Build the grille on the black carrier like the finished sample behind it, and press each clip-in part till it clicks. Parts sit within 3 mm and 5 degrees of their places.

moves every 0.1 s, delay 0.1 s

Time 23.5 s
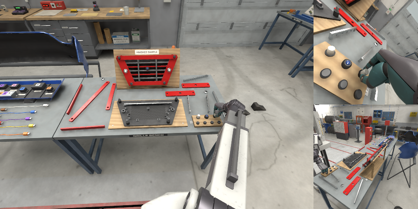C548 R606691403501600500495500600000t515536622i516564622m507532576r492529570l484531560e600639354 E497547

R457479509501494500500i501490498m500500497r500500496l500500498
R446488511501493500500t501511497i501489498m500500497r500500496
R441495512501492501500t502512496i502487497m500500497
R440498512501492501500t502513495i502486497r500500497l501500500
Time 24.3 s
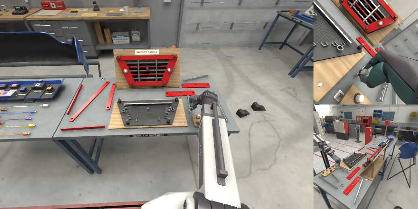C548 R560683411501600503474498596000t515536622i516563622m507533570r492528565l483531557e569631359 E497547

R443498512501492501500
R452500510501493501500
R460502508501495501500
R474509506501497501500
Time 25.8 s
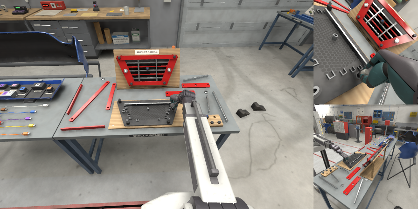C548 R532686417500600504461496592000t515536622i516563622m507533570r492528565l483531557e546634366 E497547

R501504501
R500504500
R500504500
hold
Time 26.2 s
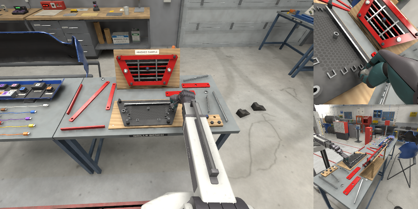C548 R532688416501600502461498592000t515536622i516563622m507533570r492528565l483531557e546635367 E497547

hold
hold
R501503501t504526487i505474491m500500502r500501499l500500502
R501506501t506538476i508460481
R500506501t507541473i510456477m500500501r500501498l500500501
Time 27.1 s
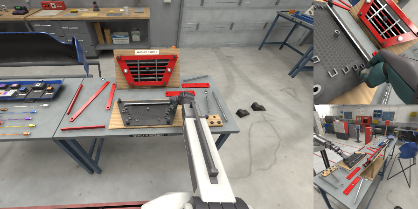C547 R532691417500600502461498592000t516538621i516563622m507533571r492529565l483531557e546638367 E497547

R501513502
R501513502
hold
hold
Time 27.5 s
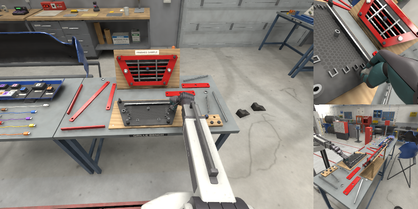C547 R532691417500600503461497592000t516539621i516563622m507533570r492529564l483531557e546638368 E497547

R500507504
R500501505
R501499505
R501498504
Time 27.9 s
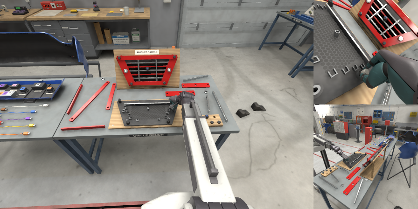C547 R531690417501600502461498592000t517537621i516562622m507533570r492529564l483531557e546638368 E497547

Rt505541473i509458477
R501498503
hold
Rt506542472
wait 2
R501499502t503533481i506466485
R501500502t501512495i502488497r500500499
R501501501500500500500t500499500i499500500r500499500
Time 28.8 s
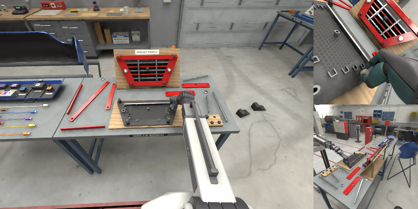C548 R532690417501600502461499592000t517537621i516562622m507533570r492529564l483531557e546637367 E497547

Ri499500500r499500500
Rt500499500i499500500r500501500
Ri501500500
Rt500498500i500502500r500500499
Rt499492500i500508500m500500504r499500503l500500502
Rt499488500i500511500m500501506r499499506l499500505
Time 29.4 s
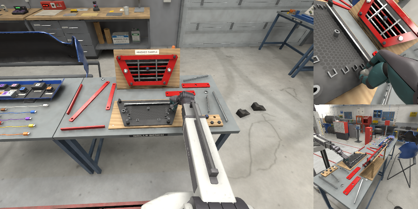C548 R532691417501600502461499592000t517533622i516565623m507533570r493529565l483531557e546637367 E497547

Rt499493500i500507500m499502511r499499506l499501510
Ri499502500m500501505r500500506l500501506
R501493500t499501500i499499500m500500507r500501504
R503480500i499497500m500501506r500501503l500501502
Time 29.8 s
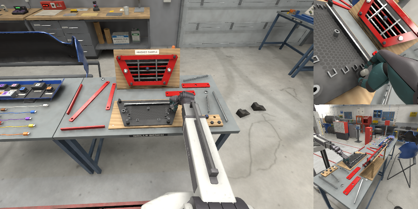C548 R532691417501600502461499592015t516524622i516574623m507534580r492529572l482531565e546637367 E497547

R515475496500503500500i500497500r500501502l500501502
R534481490499508500500i500497500r499502503l500501505
R548491484499511501500m500501502
R555501482499512501500l500500502
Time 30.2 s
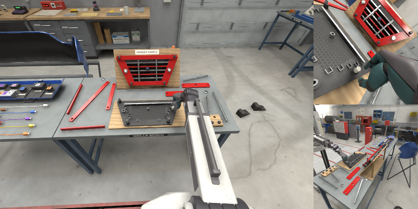C548 R539682414501600501466499594013t515525622i515571623m507535585r492530576l482532568e551630364 E497547

R556506482499512500500m500501501l500500502
R555508483499512499500
R550508484499511499500
R543508486499509500500
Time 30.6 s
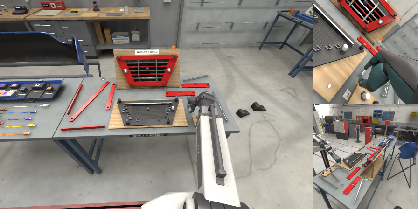C548 R563683406500600500484499599013t515525622i515570623m507536587r491531578l482532570e566631355 E497547

R531511490499507500500
R517515495
R507514499500502499500
R502507501500501499500
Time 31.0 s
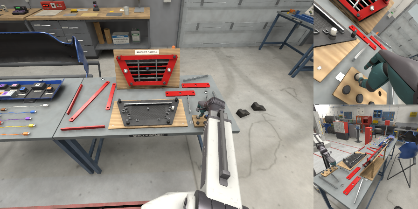C548 R576688402499600500494500600013t515525622i515570623m507536587r491532578l482532570e575635351 E497547

hold
R500500500
hold
hold
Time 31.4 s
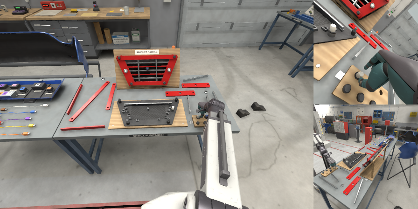C548 R577690401500600500495500600013t515525622i515570623m507536587r491532578l482532570e575636350 E497547

hold
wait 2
R500507501
R500513501t500501500i500496499
R500514501t500505500i501493499
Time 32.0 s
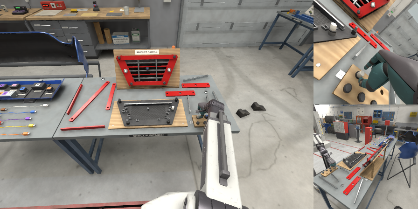C548 R577692401500600500495500600013t515525622i515569623m507536587r491532578l482532570e575637351 E497547

R500512501i501495499
R500507501t500504500i500500501
Rt500504500
Rt500504500i500501500
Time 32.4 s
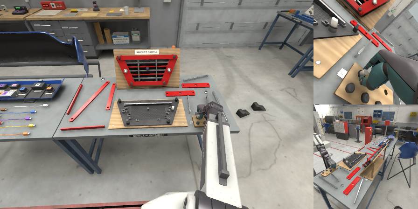C548 R577696402500600500495500600006t515530622i516565623m507536587r491532578l482532570e575641351 E497547

Rt500504500i500497500
Rt500504500
Rt500504500i500499500
Rt500503499l501500500
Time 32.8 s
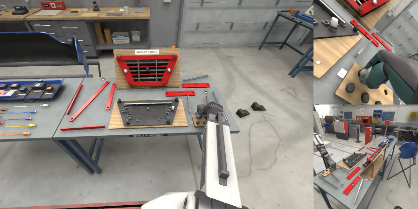C548 R577696402500600500495500600002t515534622i515564623m507536587r491532578l482532570e575641351 E497547

Rt501508497i501493499m500499497r501499496l501500498
Rt502513494i502487497m500498496l502499496
Rt501513495m500498496r500499496
R499498501t501515495i502485496m500498496r500499496l502499496
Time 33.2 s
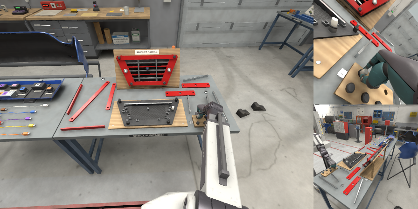C548 R577696402500600500495500600000t516536621i516564622m507535584r492531575l483531567e575641351 E497547

R497485501m500498496r500499496l501499496
R492473501m500499496r500499496l501499496
R474473503500502500500m500499496r500499496l501500496
R454481505500504500500m500499496r500499496l501500497
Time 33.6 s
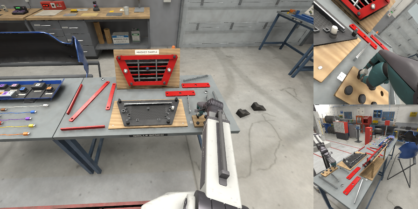C548 R574688402500600500495500600000t515536622i516563622m507533579r492529571l483530562e573636351 E497547

R441489506500504500500m500499496r500499496l501500498
R438496506500504501500m500499496r500499496l500500498
R438499506500505501500
R438499507500505501500m500500497r500500496l500501499
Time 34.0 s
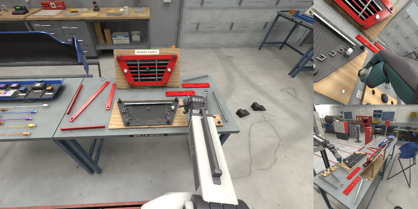C548 R548684404500600499502501600000t515536622i516563622m507532574r492528567l483530558e553631351 E497547

R438499507500504501500
R438499506500504501500
R437499506500504501500m500501498r500501497
R438499506500505501500
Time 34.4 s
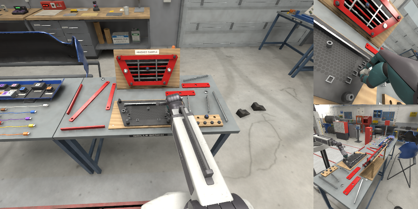C548 R520683406500600499509501600000t515536622i516563622m507532572r492528565l483531557e529631354 E497547

R438499506500505501500
R438498506500504501500
R437498507500504501500
R438498507500505501500
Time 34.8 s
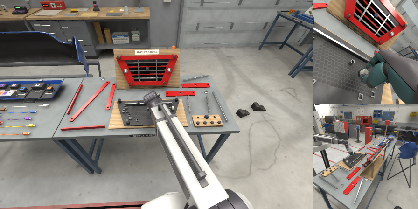C548 R493683408500600499516501599000t515536622i516563622m507533570r492529564l483531557e505630357 E497547

R438499506500505501500
R438499506500504501500
R440498506500504501500
R442498506500504501500
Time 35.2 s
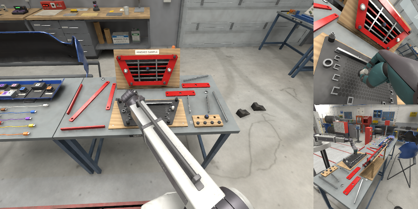C548 R465682411500600499524501597000t515536622i516563622m507533570r492529564l483531557e479630362 E497547

R449500505499504501500
R457502504499503501500
R473508503
R487514502500501500500
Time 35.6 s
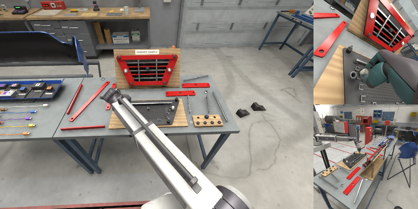C548 R443683412499600499529501596000t515536622i516563622m507533570r492529564l483531557e457630366 E497547

R496510501
hold
hold
hold
hold
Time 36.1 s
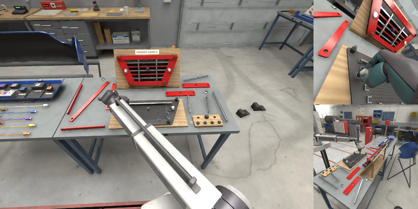C548 R441686412499600499530501596000t515536622i516563622m507533570r492529564l483531557e453633367 E497547

hold
R502499501
hold
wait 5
R501502500501500500500
